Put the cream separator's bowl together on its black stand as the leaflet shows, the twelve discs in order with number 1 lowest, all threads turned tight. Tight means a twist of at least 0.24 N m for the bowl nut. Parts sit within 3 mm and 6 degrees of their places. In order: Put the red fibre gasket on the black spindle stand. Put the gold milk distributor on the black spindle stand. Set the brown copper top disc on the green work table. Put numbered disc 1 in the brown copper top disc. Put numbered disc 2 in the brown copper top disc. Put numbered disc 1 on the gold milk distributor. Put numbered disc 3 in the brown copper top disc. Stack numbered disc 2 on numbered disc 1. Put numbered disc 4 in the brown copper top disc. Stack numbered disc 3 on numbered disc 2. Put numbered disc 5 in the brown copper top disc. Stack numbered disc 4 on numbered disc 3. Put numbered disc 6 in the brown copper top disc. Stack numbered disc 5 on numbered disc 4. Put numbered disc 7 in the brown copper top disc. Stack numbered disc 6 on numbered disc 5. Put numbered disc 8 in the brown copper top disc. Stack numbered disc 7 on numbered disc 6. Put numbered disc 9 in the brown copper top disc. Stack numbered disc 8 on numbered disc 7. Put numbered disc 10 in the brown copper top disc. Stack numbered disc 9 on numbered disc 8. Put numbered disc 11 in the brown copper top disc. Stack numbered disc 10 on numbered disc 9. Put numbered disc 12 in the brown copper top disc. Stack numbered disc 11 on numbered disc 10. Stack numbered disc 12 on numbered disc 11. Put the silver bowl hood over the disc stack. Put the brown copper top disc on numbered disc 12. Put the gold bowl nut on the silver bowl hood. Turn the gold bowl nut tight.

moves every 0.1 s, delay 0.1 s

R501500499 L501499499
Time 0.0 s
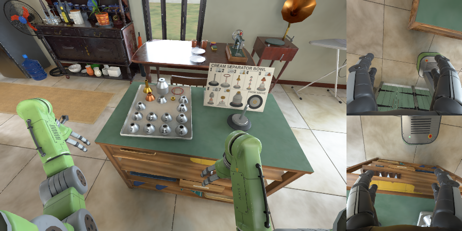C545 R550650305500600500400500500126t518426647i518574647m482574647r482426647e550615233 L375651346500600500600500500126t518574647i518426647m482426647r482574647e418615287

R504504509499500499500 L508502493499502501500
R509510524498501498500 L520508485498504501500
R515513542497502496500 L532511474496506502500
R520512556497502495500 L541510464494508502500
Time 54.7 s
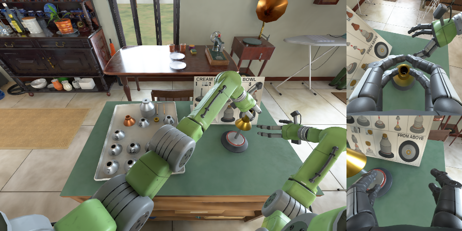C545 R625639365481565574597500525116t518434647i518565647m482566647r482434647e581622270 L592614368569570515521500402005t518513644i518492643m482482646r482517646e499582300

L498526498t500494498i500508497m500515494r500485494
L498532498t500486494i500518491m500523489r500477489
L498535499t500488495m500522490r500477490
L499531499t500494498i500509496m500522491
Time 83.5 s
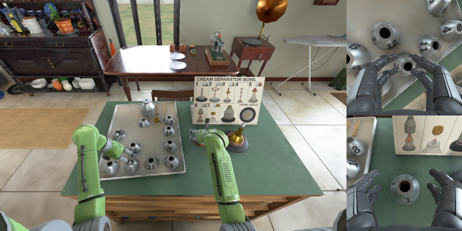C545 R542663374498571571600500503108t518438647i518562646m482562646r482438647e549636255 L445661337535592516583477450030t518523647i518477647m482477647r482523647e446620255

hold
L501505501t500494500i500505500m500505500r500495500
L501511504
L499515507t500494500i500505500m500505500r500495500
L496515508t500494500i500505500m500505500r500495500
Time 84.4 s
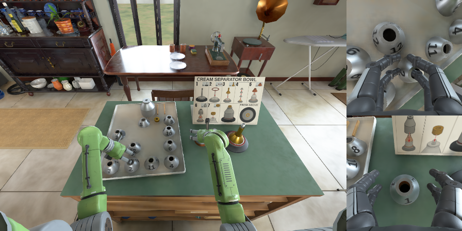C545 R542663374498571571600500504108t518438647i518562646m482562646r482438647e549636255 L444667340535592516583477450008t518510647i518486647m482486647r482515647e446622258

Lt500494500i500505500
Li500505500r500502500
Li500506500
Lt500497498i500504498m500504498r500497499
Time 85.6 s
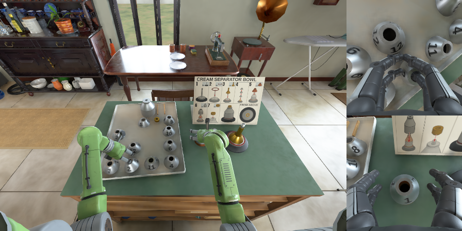C545 R542663374498571571600500504108t518438647i518562646m482562646r482438647e549636255 L444667340535592516583477450000t518503647i518491647m482491645r482511645e446622258

R501504499t500505500i500494500m500494500r500505500
R502509498t500511500i500488500m500489500r500511500 Lt500497498
R502512498t500511500i500487500m500487500r500512500 Li500505497
R501511499t500508500i500487500m500487500r500512500
R501506499t500504500i500494500m500494500r500505500 Li500505498
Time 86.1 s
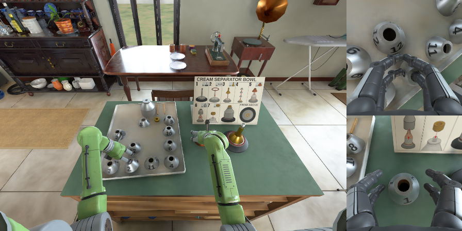C545 R542667374498571570600500504083t518450647i518549646m482549646r482450647e549637254 L444667340535592516583477450000t518504646i518491646m482491645r482511645e446622258

Rt500504500i500494500m500494500r500505500 L500498499
Rt500505499r500505500 L500493499
Rt500497500i500496500m500496500r500504500 L501486499i500505498
L501477499
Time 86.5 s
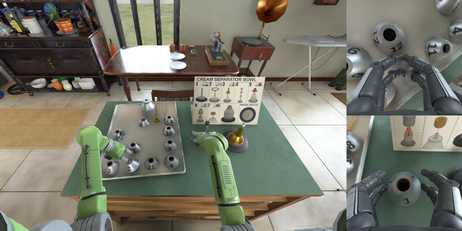C545 R542668374498571571600500503073t518454647i518543646m482545646r482453647e549637254 L444665340535592516583477450000t518504646i518491647m482491645r482510645e446621258

L501472499
L500475499t500497498i500504498
L500482499
L500490499
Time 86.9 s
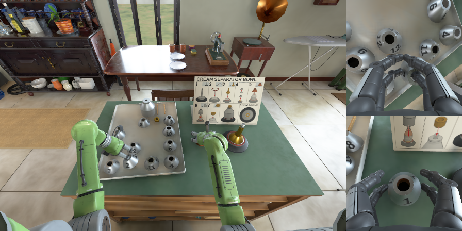C545 R542668374498571571600500503077t518449647i518542646m482545646r482453647e549637254 L444656340535592516583478450000t518504646i518491646m482491645r482510645e445617259

Lt500498499
hold
hold
hold
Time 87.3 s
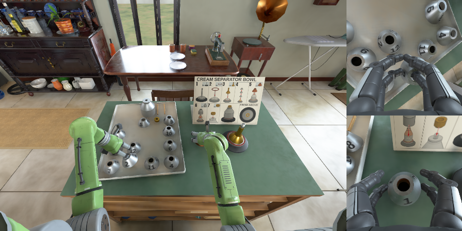C545 R542668374498571571600500503077t518449647i518542646m482545646r482453647e549637254 L444655340535592516583477450000t518504646i518491646m482491645r482510645e445616259

hold
hold
hold
hold
hold
hold
hold
hold
hold
hold
hold
hold
hold
hold
Li500503499
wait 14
R500490499e500499501 L510498503501501500500e501504503
R500479499 L522498507501502501500e504505505
R500465500 L537498513501502502500
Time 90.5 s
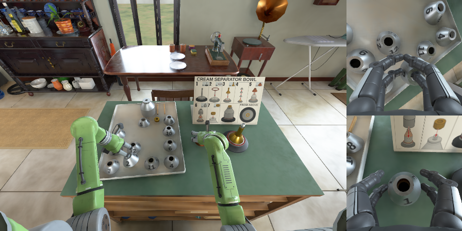C545 R542664374498571571600499504077t518449647i518542646m482545646r482453647e549636254 L448654342535592516583478448000t518504646i518491646m482491645r482510645e446617260

R500455500 L548497517501502503500
R501448499 L554497519502502503500
R501446499e499489517 L555496520502503503500e507499508
R506445499 L556496520502503503500
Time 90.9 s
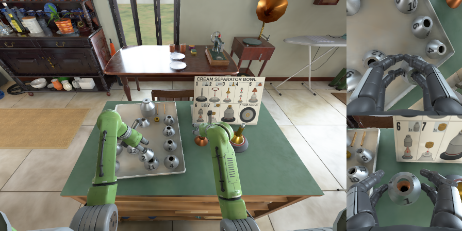C545 R542641374498570571600500504077t518449647i518542646m482545646r482453647e548632259 L471653350531594517582483445000t518504646i518491646m482491645r482510645e450616265

R512447499500500501500 L556496520502503504500
R527456498500500503500 L556496520503502503500
R541469497500500505500 L556496520503502503500
R550483495500500506500 L557496520502503503500
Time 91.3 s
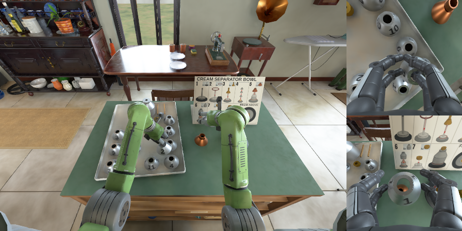C545 R555626373494570571600504504077t518449647i518542646m482545646r482453647e551626265 L494652359526595518580489441000t518504646i518491646m482491645r482510645e458614274

R554492495500500506500 L557496520502503503500
R556498496499500506500 L556496520503502503500
R555499496499500506500 L555496520503502503500
R553501495500500506500 L555496521503503503500
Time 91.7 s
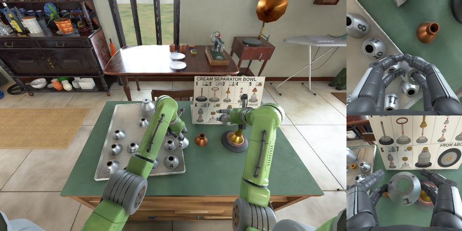C545 R574625372488570570599512504077t518449647i518542646m482545646r482453647e558623267 L514651366522596519579494439000t518504646i518491646m482491645r482510645e469608285

R550505495500500505500 L554496520503503503500
R535518496500500503500 L551496519503502502500
R519530498 L546497517502502502500
R506533498 L533502512502502501500
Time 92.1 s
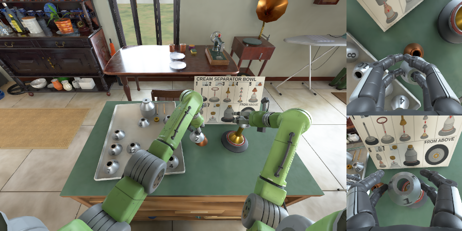C545 R589632370484570570598518504077t518449647i518542646m482545646r482453647e564623267 L535651374519596520577498436000t518504646i518491646m482491645r482510645e483599296

R500528498 L520508507502501501500
R498523498 L508515503
R498519498 L501516501
R499511498 L498512499
